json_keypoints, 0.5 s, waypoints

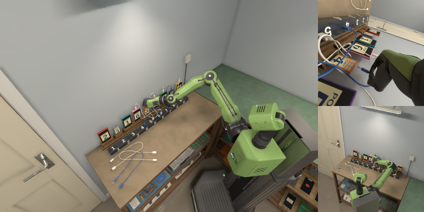R 617 -504 181, 57 -76 -31, 80 59 2, 0, tips 16 39 107, 19 52 109, 7 45 63, -10 43 55. Base. Camera 575 397 1041, -5 -70 -72, -99 10 -3
{"arm": {"points": [548.0, -412.4, 218.3, 608.5, -509.5, 180.6, 624.6, -497.6, 181.1], "thumb": [16.2, 38.5, 106.6], "index": [18.8, 52.3, 109.0], "middle": [6.6, 44.7, 62.7], "ring": [-10.1, 43.2, 55.3]}, "base": [0.0, 0.0, 0.000]}

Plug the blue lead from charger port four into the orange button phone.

{"arm": {"points": [552.8, -405.6, 208.9, 609.6, -508.2, 181.4, 626.1, -496.9, 180.6], "thumb": [19.2, 49.5, 100.5], "index": [21.8, 41.3, 101.0], "middle": [6.5, 44.8, 63.5], "ring": [-10.1, 43.2, 56.1]}}
